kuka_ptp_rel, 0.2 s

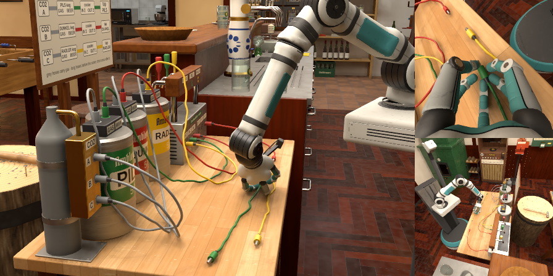R joints -58 53 100 -35 67 -20, 384 271 22, 18 -70 -69, -16 67 -72, 26, tips 0 -27 147, 21 -7 146, 12 14 143, -11 14 143, -20 -7 146. Torso joints 632. Base. Camera -279 1492 547, 56 -79 -27, -82 -58 0

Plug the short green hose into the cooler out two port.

GRIP(33.7)
SET_thumb({thumb_x 0.0, thumb_y 2.0, thumb_z -0.5})
SET_middle({middle_x 0.9, middle_y 1.9, middle_z 1.4})
SET_ring({ring_x -0.5, ring_y 1.1, ring_z 0.3})
